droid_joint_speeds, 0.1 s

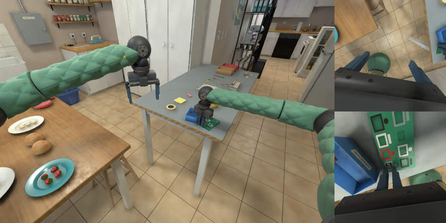R joints 70 63 -78 100 80 -86 99, 765 -451 20, 0 0 -100, -89 -45 0, 11. L joints 90 18 -76 98 -88 104 -99, 722 -102 280, 0 0 -100, 0 -100 0, 110. Torso joints 613. Camera 149 -31 591, 79 -25 -56, -30 -95 0

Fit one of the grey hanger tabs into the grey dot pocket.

[0.00, -0.01, 0.00, -0.01, 0.01, -0.01, 0.00, 0.83, 0.00, 0.00, 0.00, 0.00, 0.00, 0.00, 0.00, 0.00, 0.000]
